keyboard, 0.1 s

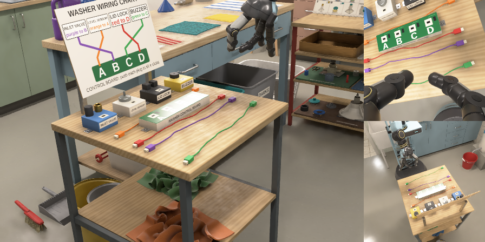R 163 379 1385, -45 87 17, 78 29 55, 23, tips 0 -30 174, 30 119 162, 0 16 175, -30 119 162. Base. Camera 619, -2 41 91, 100 5 0

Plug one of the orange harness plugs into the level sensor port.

> a10 f4 s3 k2 e1 l1 z7 thumb 0 1 -1
